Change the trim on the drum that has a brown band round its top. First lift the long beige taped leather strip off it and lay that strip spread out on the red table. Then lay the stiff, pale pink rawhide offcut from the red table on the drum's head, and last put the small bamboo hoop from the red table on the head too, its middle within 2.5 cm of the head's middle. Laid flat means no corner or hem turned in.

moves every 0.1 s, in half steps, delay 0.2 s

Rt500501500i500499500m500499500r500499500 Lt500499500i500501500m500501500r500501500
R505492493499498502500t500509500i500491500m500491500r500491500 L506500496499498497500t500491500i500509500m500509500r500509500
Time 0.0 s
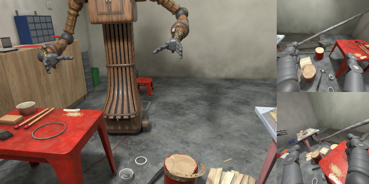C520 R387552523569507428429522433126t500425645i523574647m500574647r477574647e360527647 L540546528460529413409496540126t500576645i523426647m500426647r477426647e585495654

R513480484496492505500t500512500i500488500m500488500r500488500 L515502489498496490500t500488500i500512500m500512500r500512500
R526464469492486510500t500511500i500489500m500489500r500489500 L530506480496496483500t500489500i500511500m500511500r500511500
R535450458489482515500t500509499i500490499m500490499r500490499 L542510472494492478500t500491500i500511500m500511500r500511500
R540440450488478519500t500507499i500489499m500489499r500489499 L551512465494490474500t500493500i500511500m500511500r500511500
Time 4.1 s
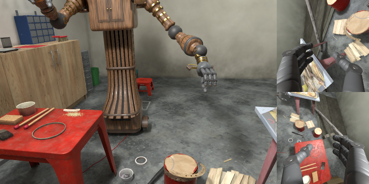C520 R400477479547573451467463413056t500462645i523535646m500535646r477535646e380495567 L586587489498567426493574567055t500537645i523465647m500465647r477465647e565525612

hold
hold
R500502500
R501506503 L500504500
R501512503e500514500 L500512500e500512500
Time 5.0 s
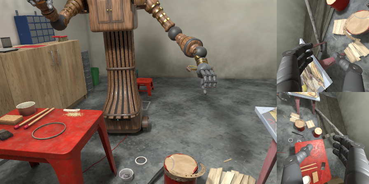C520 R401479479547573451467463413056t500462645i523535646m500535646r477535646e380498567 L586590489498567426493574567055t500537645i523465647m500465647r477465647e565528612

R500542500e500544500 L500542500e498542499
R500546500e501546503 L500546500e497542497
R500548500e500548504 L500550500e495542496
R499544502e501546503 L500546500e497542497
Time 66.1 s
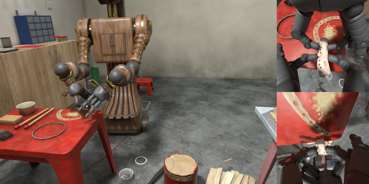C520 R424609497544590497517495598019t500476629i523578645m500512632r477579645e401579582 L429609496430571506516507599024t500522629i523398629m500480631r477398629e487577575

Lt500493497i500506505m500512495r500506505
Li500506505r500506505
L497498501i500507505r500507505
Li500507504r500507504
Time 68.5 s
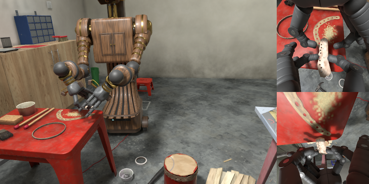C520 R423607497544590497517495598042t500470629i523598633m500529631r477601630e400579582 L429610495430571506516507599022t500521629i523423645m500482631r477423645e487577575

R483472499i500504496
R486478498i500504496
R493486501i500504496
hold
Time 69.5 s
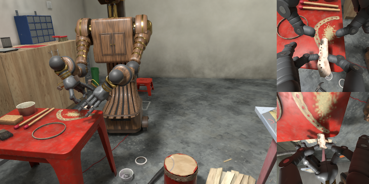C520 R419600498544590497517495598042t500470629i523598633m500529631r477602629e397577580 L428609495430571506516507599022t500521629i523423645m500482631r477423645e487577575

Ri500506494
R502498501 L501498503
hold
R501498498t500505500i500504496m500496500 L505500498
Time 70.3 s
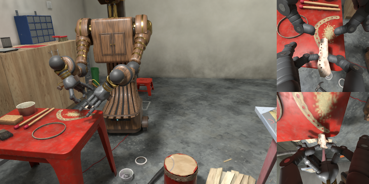C520 R419599497544590496519495598037t500472629i523599633m500526631r477602629e397577580 L430609495430572505514507599022t500521629i523423645m500482631r477423645e488578576

R477468467500532504500t500502500i500504496 L574510489498468499500
R474466463502534505500t500503500 L578512489498466499500
R473466461502534505500t500499499m500498499 L580514490497466501500
R473466461503534503500t500503498i500502498m500493497r500498502 L581516488497464501500
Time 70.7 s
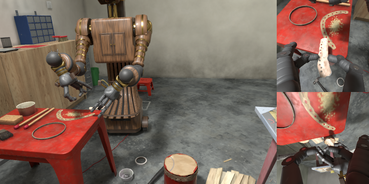C520 R415594491541591489537495593028t500476629i523598633m500521631r477602629e396573577 L443611493431572490495509599022t500521629i523423645m500482631r477423645e495586582

R475464461503536503500t500500499i500504496m500498499r500501500 L581518488498464499500
R475464461500536504500t500503499i500503497m500496499r500498502 L583520489496464498500
R475466461500534504500t500501501m500504502r500501499 L583520489496466498500
R478466465503532503500 L582522491496466498500
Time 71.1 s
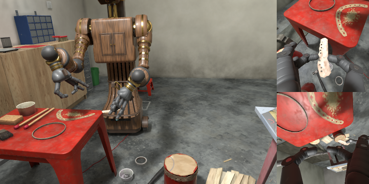C520 R409586482534592481560494580022t500477628i523597634m500516629r477602630e394566572 L461615490436571471468510594022t500521629i523423645m500482631r477423645e506593590

R478466465503530503500 L581522488496464498500
R479472467501528503500 L582524486498464499500
R483480478502520501500 L578524485498464499500
R488486486502514501500 L577526486497464497500
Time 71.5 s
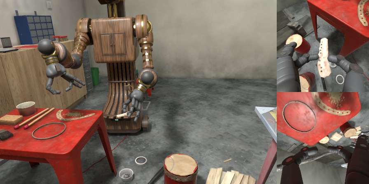C520 R404579474526593476578495562024t500478629i523597634m500519631r477602629e393558567 L480620487447571453445513582022t500521629i523423645m500482631r477423645e517598598

R494492493 L579524487497464497500
L581526488497466497500
L581526488499466497500
L581526488499464497500
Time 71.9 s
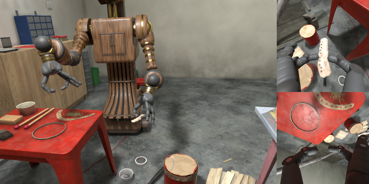C520 R401576470522594474585494553024t500478629i523597634m500520631r477603629e392553565 L498625484463571440425515564022t500521629i523423645m500482631r477423645e525599603

L583526489497462497500
L581526488497464497500t500493497m500513493
L582526486499464497500t500492496m500516491
L582526486499464497500t500490495m500518489
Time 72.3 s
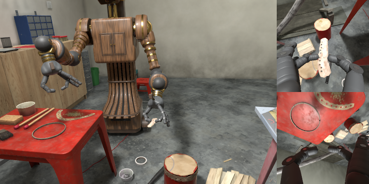C520 R402576470522594474585495553024t500478629i523597634m500520631r477603629e392553565 L516631480481570431411517542022t500521629i523423645m500482631r477423645e531599606

R500498500 L579524487497464497500t500492496m500515491
L577522486500464496500t500490494m500517489
R503500499 L573520487500468496500t500491495m500515491
L566516488499472497500t500490495m500517490
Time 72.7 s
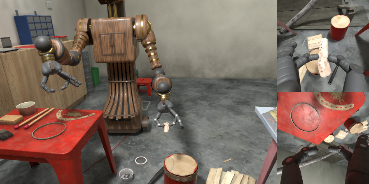C520 R401576470522594474585495553024t500478629i523597634m500520631r477603629e392553565 L534637477501570428403519516021t500521629i523423645m500482631r477423645e534598605

L548512494499478497500t500491495m500516490
R500498500 L530508495501486498500t500494497i500501501m500512494r500501501
L514504497
L504500500500498500500
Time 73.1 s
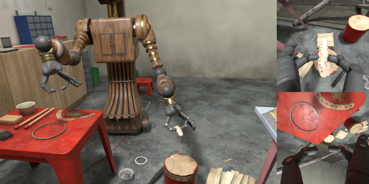C520 R402576470522594474584495553024t500478629i523597634m500520631r477603629e392553565 L548641475518569430402521496021t500521630i523423645m500482631r477423645e536596601

Li500500499r500500499
L498498499
R497500501 L498500499
R499506502 L498506499
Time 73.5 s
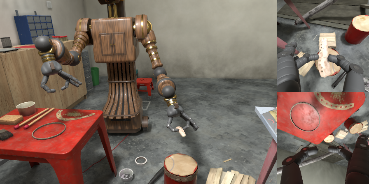C520 R402576470522594474584495553024t500478629i523597634m500520631r477603629e392553565 L550641474520569431402521493022t500521630i523424646m500483631r477424646e536596600

R500516500e502520501 L500516500e498516499
R501528503e502534501 L501528503e501534503
R500540500e500542500 L499540502e499542502
R498550499e499546502 L497550497e494542498
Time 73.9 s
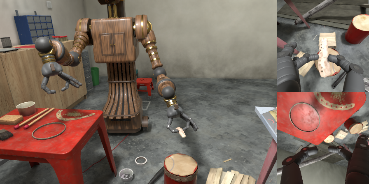C520 R402578470522594474584495553024t500478629i523597634m500520631r477603629e393555565 L550643474520569431402521493022t500521630i523423645m500483631r477423645e536597600

R496550498e499548502 L497550497e495542496
R498546499e499546502 L498546499e496544498
R500542500e500544500 L500542500e497542501
R500540500e502544501 L499540502e499542502
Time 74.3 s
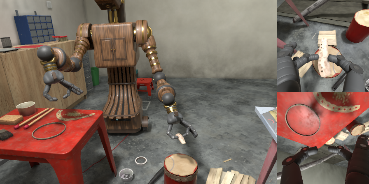C520 R401589470522594474585495553024t500478629i523597634m500520631r477603629e392565565 L550654474520569431402521493022t500521630i523423645m500483631r477423645e535606600

R500538500e502544501 L501538503e499542502
R502538501e502544501 L502540501e500542500
R502542501e502544501 L502542501e500542500
R502540501e502542501 L502540501e500542500
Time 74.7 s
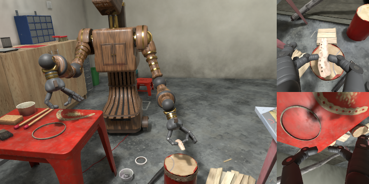C520 R401598470522594474585495553024t500478629i523597634m500520631r477603629e392574565 L550663474520569431402521493022t500521630i523423645m500483631r477423645e535616600

R500538500e502542501 L501538503e499542502
R500538500e500542500 L500538500e500542500
R500542500500500500500e502544501 L500542500e498542499
R503538499e503540499 L502538501e502542501
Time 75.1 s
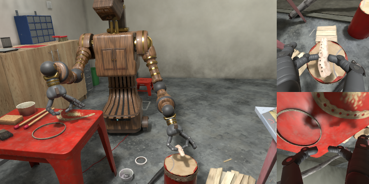C520 R401607470522594474585495553024t500478629i523597634m500520631r477603629e392583565 L550672474519569431402521493022t500521630i523423645m500483631r477423645e535625600

R503526499e502536496 L502528501e503542503
R502514501 L502514501e504526502
hold
hold
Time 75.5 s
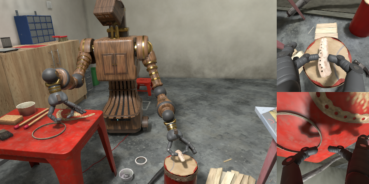C520 R402615470522594474585495553024t500478629i523597634m500520631r477603629e392592565 L550681474520569431402521493022t500521630i523423645m500483631r477423645e536634600

hold
R497504501 L496502498
hold
L499506502
